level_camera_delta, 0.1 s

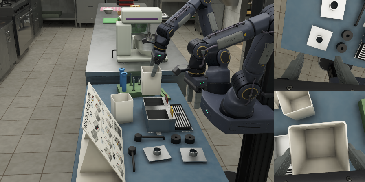R 87 571 1567, -28 96 -2, -7 0 100, 99. L 236 549 1143, 0 100 0, -26 0 97, 58. Base. Camera 820, 1 40 92, 100 -1 0

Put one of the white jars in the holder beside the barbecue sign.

R519528487500498499486 L500500500 B500500500
